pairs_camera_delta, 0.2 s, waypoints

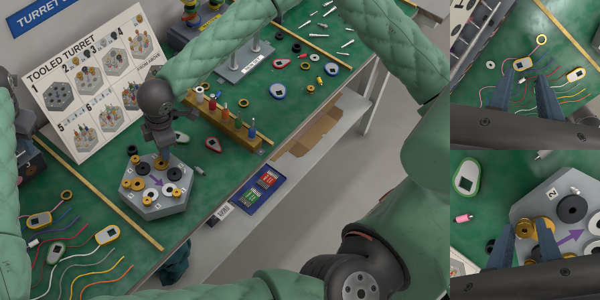R -162 1 1363, -2 58 81, 41 75 -52, 29. L -459 -6 1180, -2 58 82, 97 19 -12, 29. Base. Camera 1198, 2 -58 -82

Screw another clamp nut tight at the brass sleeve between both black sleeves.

R: position x=+0 y=+0 z=+0 rotation rx=+0.4 ry=-15.9 rz=-22.5 | L: position x=+0 y=+0 z=+0 | base forward=+0 left=+0 turn_left=+0.0
